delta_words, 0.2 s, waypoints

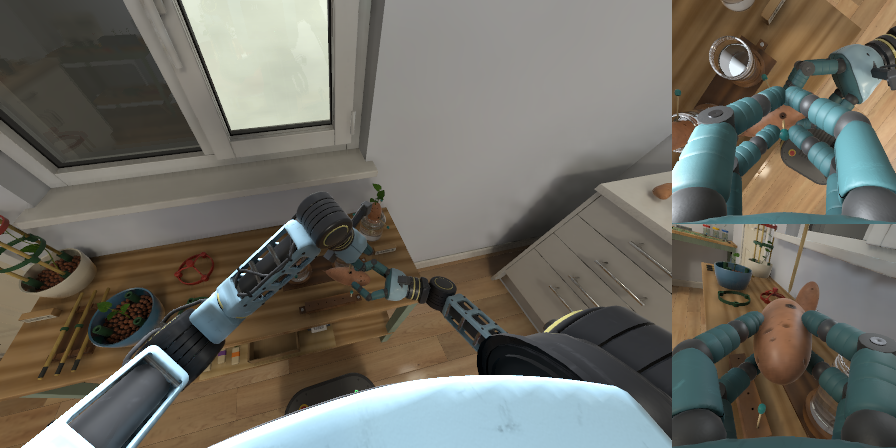R 60 584 274, -98 3 21, 20 -26 94, 27, tips 18 -22 130, 19 21 130, -19 20 130, -19 -20 130. L 45 468 286, 29 91 29, 74 -2 -67, 0, tips 19 7 131, 19 -6 131, -19 -11 132, -19 12 132. Base. Camera 766, 0 78 62, 100 0 0

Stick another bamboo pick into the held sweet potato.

R right 0 tipaway 0 close 15t499519494i505473487m505474488r505526487 L right 3 down 4 away 4t500497499i500505498m500507498r500493498 B500500500
